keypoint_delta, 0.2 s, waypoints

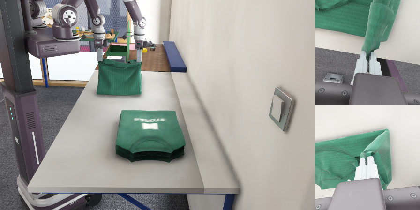R -93 425 1590, 0 100 0, 4 0 -100, 3. L -327 428 1578, 0 100 0, 5 0 -100, 7. Base. Camera 632, 2 41 91, 100 -5 0

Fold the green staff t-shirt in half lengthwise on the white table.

R500500499501500505501500496 L500500499501500500501500500 B538543500
